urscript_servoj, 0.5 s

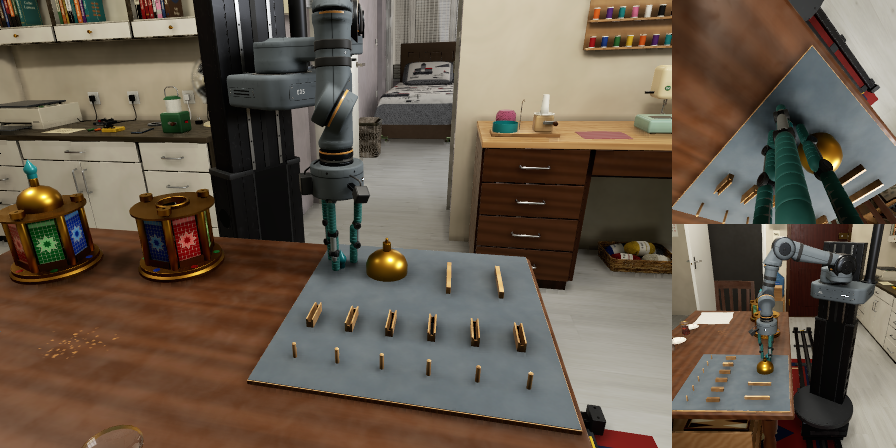R joints -32 80 68 102 -2 12 103, 430 -178 29, 0 0 -100, -44 90 0, 39. Torso joints 856. Base. Camera 1014 -750 430, -67 65 -37, 70 71 -4
servoj([-0.5648, 1.4003, 1.1898, 1.7748, -0.0425, 0.2091, 1.7928])
rq_move(177)
set_torso([0.856])
set_base([0.000, 0.000, 0.0000])

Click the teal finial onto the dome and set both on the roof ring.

servoj([-0.5623, 1.3977, 1.1965, 1.7700, -0.0428, 0.2066, 1.7856])
rq_move(255)
set_base([0.000, 0.000, -0.0001])
